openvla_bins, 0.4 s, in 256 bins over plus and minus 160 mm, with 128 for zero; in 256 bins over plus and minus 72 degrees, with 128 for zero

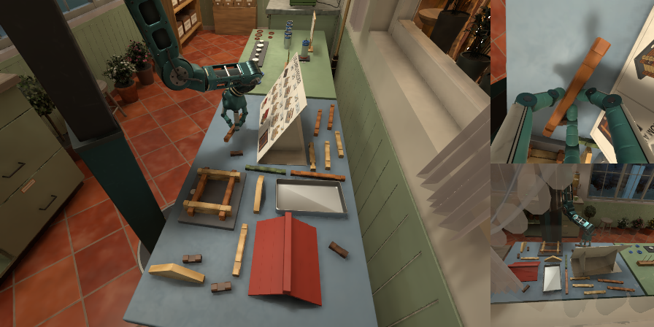R -37 -158 1001, 4 72 69, 93 23 -29, 21, tips 0 -22 153, 14 8 152, -16 9 151. Base. Camera 666, -3 -70 -71

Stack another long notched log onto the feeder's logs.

124 157 85 123 173 169 11 128 128 128 129 128 129 127 127 129 128 128 128
